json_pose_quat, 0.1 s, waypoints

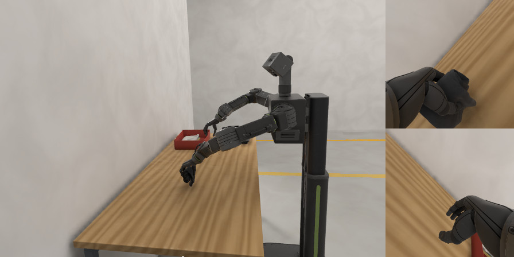R 507 -260 208, 10 1 -99, 99 6 10, 36, tips 12 15 104, 18 64 105, 3 63 105, -11 64 102, -23 66 92. L 577 122 68, 11 -2 -99, -97 20 -11, 34, tips 13 -15 105, 18 -60 105, 4 -63 105, -11 -57 102, -23 -59 91. Base. Camera 205 1563 676, 22 -95 -22, -98 -21 -6
{"right": {"position": [0.507, -0.260, 0.208], "rotation": [0.036, 0.683, 0.728, 0.038], "gripper": 0.036, "thumb": [0.012, 0.015, 0.104], "index": [0.018, 0.064, 0.105], "middle": [0.003, 0.063, 0.105], "ring": [-0.011, 0.064, 0.102], "little": [-0.023, 0.066, 0.092]}, "left": {"position": [0.577, 0.122, 0.068], "rotation": [0.036, -0.632, 0.773, -0.041], "gripper": 0.034, "thumb": [0.013, -0.015, 0.105], "index": [0.018, -0.060, 0.105], "middle": [0.004, -0.063, 0.105], "ring": [-0.011, -0.057, 0.102], "little": [-0.023, -0.059, 0.091]}, "base": [0.000, 0.000, 0.000]}

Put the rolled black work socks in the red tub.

{"right": {"position": [0.507, -0.261, 0.208], "rotation": [0.034, 0.683, 0.729, 0.036], "gripper": 0.035, "index": [0.018, 0.062, 0.105], "ring": [-0.011, 0.063, 0.102]}, "left": {"position": [0.577, 0.122, 0.070], "gripper": 0.032, "thumb": [0.013, -0.016, 0.104], "index": [0.018, -0.059, 0.105], "little": [-0.023, -0.058, 0.091]}}
